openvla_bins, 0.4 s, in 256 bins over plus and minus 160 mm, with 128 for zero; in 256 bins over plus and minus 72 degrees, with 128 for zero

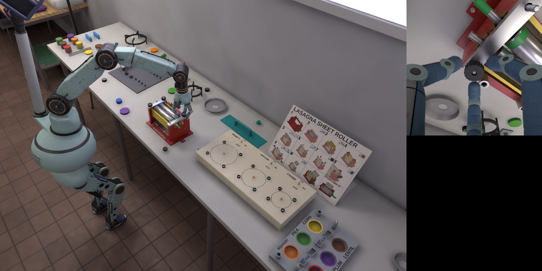R -105 -119 1717, 1 72 69, -74 -46 49, 36, tips 0 -26 147, 23 13 146, -23 13 147. Base. Camera 1250, 0 -72 -69

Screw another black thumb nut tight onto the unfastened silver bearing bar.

128 128 128 128 128 128 43 128 134 128 125 126 128 133 125 127 128 128 128
